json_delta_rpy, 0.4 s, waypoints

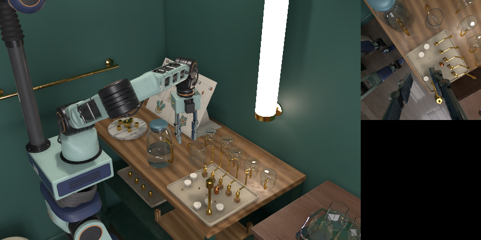R 381 -168 1071, 2 2 -100, 95 -30 2, 46. Base. Camera -392 -1197 1894, 51 70 -51, 80 -59 -2

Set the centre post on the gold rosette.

{"arm": {"position": {"x": -12.3, "y": -155.9, "z": -64.9}, "rotation": {"roll": -1.3, "pitch": 1.3, "yaw": 9.8}}}
